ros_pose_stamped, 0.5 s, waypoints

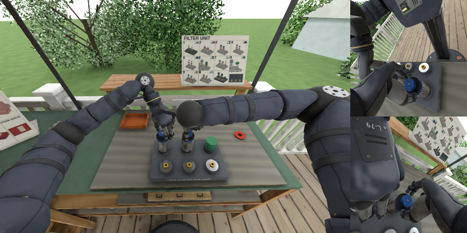R 468 -38 1016, 0 0 -100, 96 -29 0, 48, tips 15 15 124, 24 78 125, 6 78 125, -10 40 66, -21 39 59. L 460 77 1015, 0 0 -100, 71 71 0, 47, tips 15 -16 125, 24 -78 125, 6 -78 125, -10 -40 66, -21 -39 60. Base. Head 3 42. Camera 134 4 1409, 74 4 -67, 5 -100 0
right_pose: {position: {x: 0.4681, y: -0.0383, z: 1.0163}, orientation: {x: 0.803, y: 0.597, z: 0.000, w: 0.000}}
right_gripper: {position: 0.0480}
right_thumb: {thumb_x: 0.0150, thumb_y: 0.0153, thumb_z: 0.1242}
right_index: {index_x: 0.0236, index_y: 0.0783, index_z: 0.1254}
right_middle: {middle_x: 0.0060, middle_y: 0.0783, middle_z: 0.1249}
right_ring: {ring_x: -0.0096, ring_y: 0.0402, ring_z: 0.0663}
right_little: {little_x: -0.0209, little_y: 0.0388, little_z: 0.0595}
left_pose: {position: {x: 0.4598, y: 0.0771, z: 1.0147}, orientation: {x: -0.382, y: -0.924, z: -0.001, w: 0.001}}
left_gripper: {position: 0.0473}
left_thumb: {thumb_x: 0.0146, thumb_y: -0.0158, thumb_z: 0.1246}
left_index: {index_x: 0.0236, index_y: -0.0782, index_z: 0.1254}
left_middle: {middle_x: 0.0060, middle_y: -0.0780, middle_z: 0.1251}
left_ring: {ring_x: -0.0097, ring_y: -0.0404, ring_z: 0.0660}
left_little: {little_x: -0.0213, little_y: -0.0392, little_z: 0.0596}
base: {forward: 0.0000, left: 0.0000, turn_left: 0.000}
head: {pan: 0.051, tilt: 0.732}

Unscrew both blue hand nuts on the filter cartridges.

right_pose: {position: {x: 0.4675, y: -0.0374, z: 1.0161}, orientation: {x: 0.803, y: 0.597, z: 0.000, w: 0.000}}
right_gripper: {position: 0.0236}
right_thumb: {thumb_x: 0.0150, thumb_y: 0.0283, thumb_z: 0.1242}
right_index: {index_x: 0.0236, index_y: 0.0663, index_z: 0.1254}
right_middle: {middle_x: 0.0060, middle_y: 0.0673, middle_z: 0.1249}
right_ring: {ring_x: -0.0101, ring_y: 0.0402, ring_z: 0.0662}
right_little: {little_x: -0.0206, little_y: 0.0388, little_z: 0.0595}
left_pose: {position: {x: 0.4594, y: 0.0771, z: 1.0150}, orientation: {x: -0.378, y: -0.926, z: -0.002, w: 0.001}}
left_gripper: {position: 0.0226}
left_thumb: {thumb_x: 0.0147, thumb_y: -0.0288, thumb_z: 0.1245}
left_index: {index_x: 0.0236, index_y: -0.0662, index_z: 0.1254}
left_middle: {middle_x: 0.0060, middle_y: -0.0660, middle_z: 0.1251}
left_ring: {ring_x: -0.0096, ring_y: -0.0408, ring_z: 0.0657}
left_little: {little_x: -0.0210, little_y: -0.0385, little_z: 0.0591}
